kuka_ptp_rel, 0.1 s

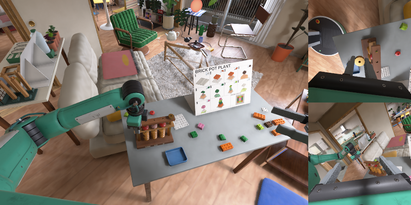R joints -3 28 34 132 -69 80 -18, 414 -296 1222, 43 90 -7, 83 -42 -35, 110. L joints 51 33 -62 115 -119 106 159, 488 123 991, 1 0 -100, 100 -1 1, 26. Torso joints 759. Base. Head 7 47. Camera 133 9 1550, 67 8 -73, 12 -99 0

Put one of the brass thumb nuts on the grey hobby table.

L: PTP_REL {A1 -1.72, A2 -0.33, A3 -1.60, A4 0.31, A5 -1.79, A6 -1.18, A7 -0.25}
L: GRIP(0.0)
